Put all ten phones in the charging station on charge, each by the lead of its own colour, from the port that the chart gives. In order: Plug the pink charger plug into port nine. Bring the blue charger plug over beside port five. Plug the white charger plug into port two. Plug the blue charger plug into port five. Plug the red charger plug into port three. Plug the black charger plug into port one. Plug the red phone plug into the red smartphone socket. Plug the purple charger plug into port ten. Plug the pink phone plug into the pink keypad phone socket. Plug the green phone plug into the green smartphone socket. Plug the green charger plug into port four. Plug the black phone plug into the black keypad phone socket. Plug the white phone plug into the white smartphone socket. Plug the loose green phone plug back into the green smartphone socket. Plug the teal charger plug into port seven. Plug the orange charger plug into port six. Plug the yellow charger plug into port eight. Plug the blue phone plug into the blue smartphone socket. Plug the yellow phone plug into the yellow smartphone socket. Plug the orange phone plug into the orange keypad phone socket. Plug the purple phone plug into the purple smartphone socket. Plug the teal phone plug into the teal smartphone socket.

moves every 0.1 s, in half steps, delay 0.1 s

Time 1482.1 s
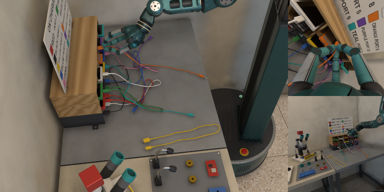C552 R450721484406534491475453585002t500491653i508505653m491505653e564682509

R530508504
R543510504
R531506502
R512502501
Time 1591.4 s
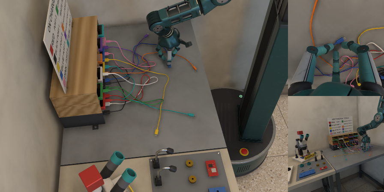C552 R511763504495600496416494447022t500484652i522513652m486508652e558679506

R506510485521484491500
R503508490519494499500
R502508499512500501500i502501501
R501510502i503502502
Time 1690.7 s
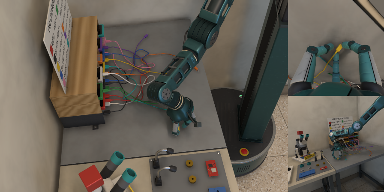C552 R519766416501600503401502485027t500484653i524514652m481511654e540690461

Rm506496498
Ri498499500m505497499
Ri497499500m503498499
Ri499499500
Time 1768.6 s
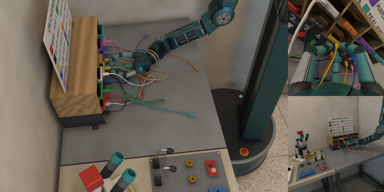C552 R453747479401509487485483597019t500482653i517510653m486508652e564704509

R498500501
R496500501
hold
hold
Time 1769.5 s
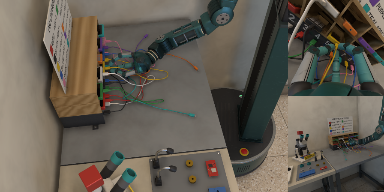C552 R453747479401509487485483597008t500488653i513507653m490506653e563704509

Ri495497500
hold
Rt500503499i496498499
Rt500504498i495497497m502499498
Ri493496496m503498498
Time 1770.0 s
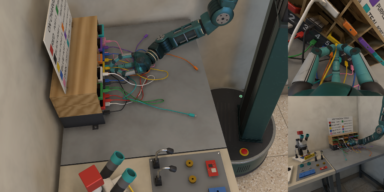C552 R453747479401509487485483597002t500491653i509505653m492505653e563704509

Rt500504497i492495495m504498498
Rt500504497i491495495m505497498
Ri490494494
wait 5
R498498499
hold
R496498499
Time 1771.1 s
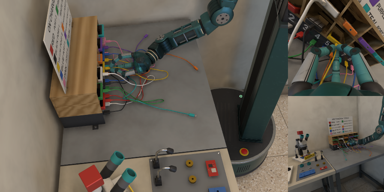C552 R453747479401509487485483597001t500491652i508505653m492504653e563704509

R496498501t500500501i499499500m501500500
R494500500t500501501
R494502500t500501501i498499499m501499499
R492502500t500502501i496498498m502499498
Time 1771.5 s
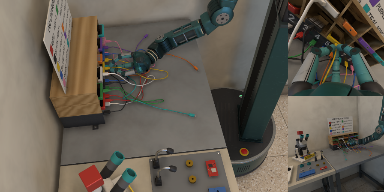C552 R453747479401509487485483597002t500491653i509505653m492505653e563704508

R490500499t500502500i495497497m503498498
R490498499t500503499i494496497m504498498
R487496501
R487498501
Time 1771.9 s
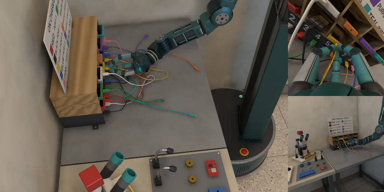C552 R452747479401509486485483597001t500492653i508505653m492505653e562704508

R487498503
R487498501500500500500
R487498501
hold
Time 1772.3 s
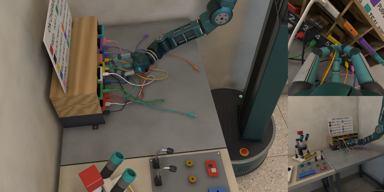C552 R452747478401509486485483597001t500492653i508505653m492505653e562704508

hold
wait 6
R485496502
hold
Rt500500499i499499500m501499500
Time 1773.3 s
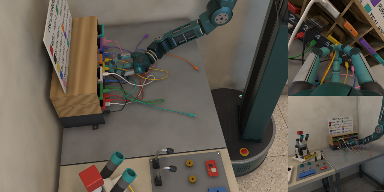C552 R452747479401509486484483597001t500492653i508505653m492505653e562704508

R485500502t500500498i498499499m502499500
Rt500500497m503498499
R483500501i497498498m504498499
Rt500502498i496498498m505497499
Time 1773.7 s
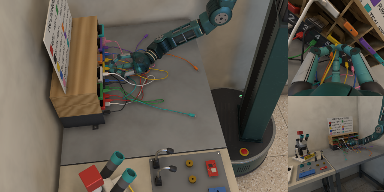C552 R452748479401509486485483597002t500490651i508505652m492505653e561704508

R485496500t500503500
hold
hold
Rt500501501
hold
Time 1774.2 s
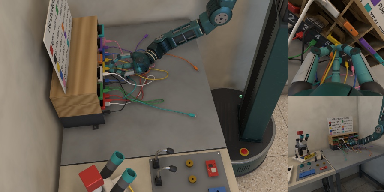C552 R452748479401510486485483597001t500491652i508505652m492504653e561704508

Rt500502501
hold
Rt500503500
Rt500503499
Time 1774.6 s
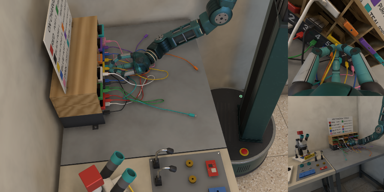C552 R452748479401510486484483597001t500492654i508505653m492504654e561704508

Rt500499499i499500500m500500499
R487496503t500492499i505503500m494503499
R491496502t500487499i510506500m489506498
R498498501t500486499i511506500m488507499
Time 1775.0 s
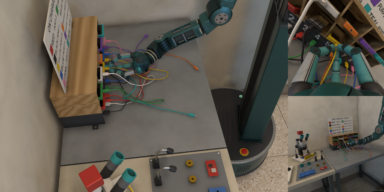C552 R451747479401509486485483597012t500485652i512507652m488507652e561704508

R506500500t500494500i506503500
R512500501t500501500i501501500m498501500
Rm502499501
R504500501i499499500
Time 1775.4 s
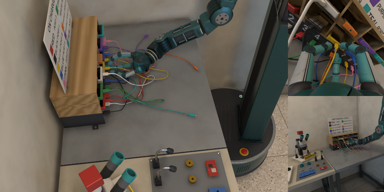C552 R453747479401509486485483597024t500480652i518510652m482511652e563704509

R502500501
R508500500
R518496501502500501500
R533490501516500500500
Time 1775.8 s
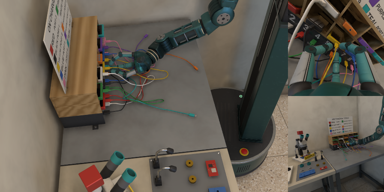C552 R454747479401509486485482597022t500481652i517510652m483510653e566705509

R541484501535500502500
R539480503543500495500
R532478503541504489500
R526478503533506486500
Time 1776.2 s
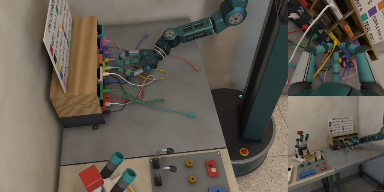C552 R463742480402517492484455588022t500481652i517510652m483510653e578706510

R513488504519504493500
hold
hold
hold
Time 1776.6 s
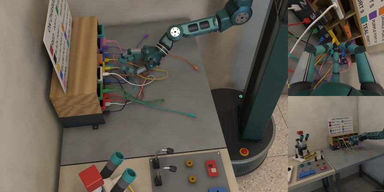C552 R464742480402520493484451586022t500481652i517510652m483510653e581706510

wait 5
R500498500
R500488500e500490500
R502474501e500474500
R500460500e500460500
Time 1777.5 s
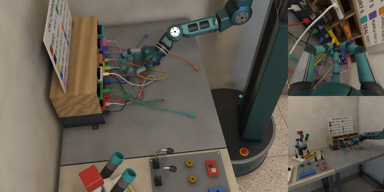C552 R464739480402520493484451586022t500481652i517510652m483510653e581703510

R500450500e502456501
R500446500e502456501
R500450500e502456501
R500454500e500456500
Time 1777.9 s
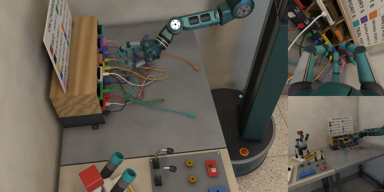C552 R464729480402520493484451586022t500481652i517510652m483510653e581694510

R500456500e500458500
R500460500e500458500
R500460500e500458500
R500458500e500458500
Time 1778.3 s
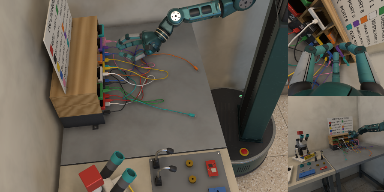C552 R464720480402520493484451586022t500481652i517510652m483510653e581685510

R500466500e498458499
R500482500e496466499
hold
hold
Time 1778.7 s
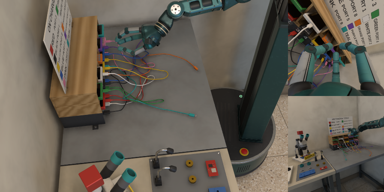C552 R464714480402520493484451586022t500481652i517510652m483510653e581678510

hold
hold
hold
R526506491509490498500t500501500i499500500m501500500
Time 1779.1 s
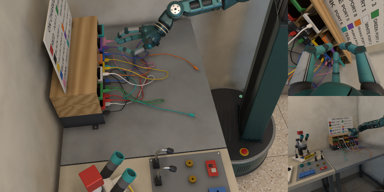C552 R464715480402520493484451586022t500481652i517510652m483510653e581678510

R552516479519480499500t500504498i494497497m506496497
R575522471532468499500t500501500i498499500m502499500
R583526470540460499500t500502500i497498499m504498499
R584528476544456500500t500507497i490494495m510494495
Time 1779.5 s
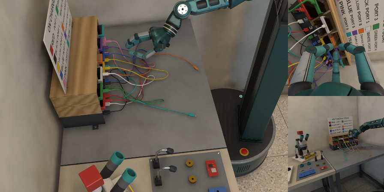C552 R478719474406524477467435568016t500483652i514508651m486508652e590678512

R580530481546454500500t500499501i501501501m499500501
R575532486546452498500t500503499i496497498m505497498
R572532489545452496500t500497502i505503503m495503503
R568532496543452494500t500501500i499499500m501499500
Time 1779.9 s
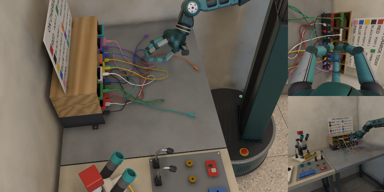C552 R495726470418536456450418528008t500486651i510506650m491505650e597676514

R566534500543452494500t500498501i504502502m495503502
R563534503544452492500t500499501
R564536508543452489500
R561536511541452487500
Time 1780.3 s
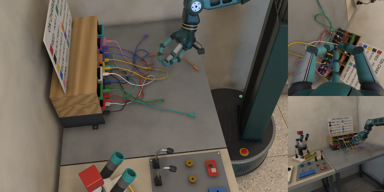C552 R510734471439556445443420482015t500484652i513508652m486508652e599676514

R560538515540452484500
R558538523539452480500
R555540532541456474500
R553544542540460468500
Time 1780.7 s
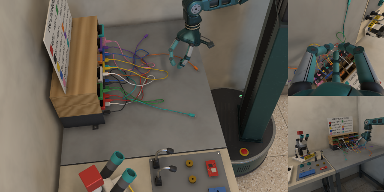C552 R524743476467579448446439442015t500484652i514508652m486508652e595677515

R551548554539466463500
R544546564537476458500
R537544569533488457500
R528538564525498463500
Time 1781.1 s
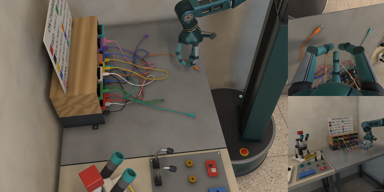C552 R534753490501595467446473420015t500484652i514508652m486508652e586678512

R520530554515504475500
R512516530508504488500
R506506510
hold
